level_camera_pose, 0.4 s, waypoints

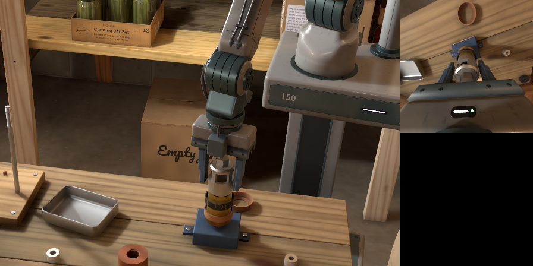R 75 741 1038, 0 100 -1, 93 -1 -37, 57. Base. Camera 879, 3 52 85, 100 -5 0
R519685510500600499593499463057 B500500500

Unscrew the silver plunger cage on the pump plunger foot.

R519685510500600499532499405057
